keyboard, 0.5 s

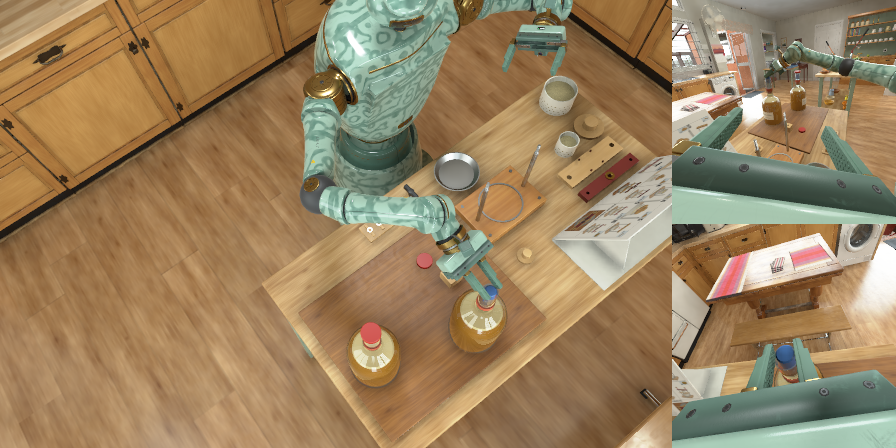R 223 1206 411, 57 53 -63, -75 2 -66, 26. L 380 1181 982, -42 7 -91, -86 30 42, 110. Base. Camera 1545, -8 90 43, 100 9 0

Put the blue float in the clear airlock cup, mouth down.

R> z12
